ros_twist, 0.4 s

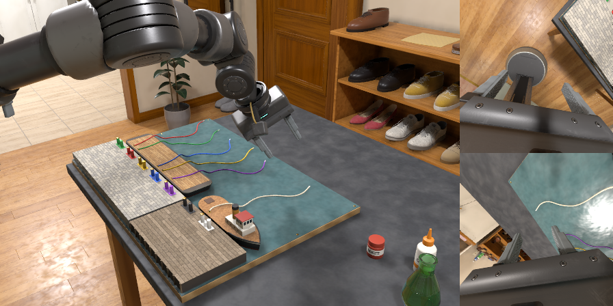R 505 -684 947, 45 -28 -85, -50 71 -50, 60. L 312 -61 1020, 0 0 -100, 0 -100 0, 110. Base. Camera -317 -964 1381, 79 39 -47, 42 -91 -4

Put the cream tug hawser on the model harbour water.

finished: true
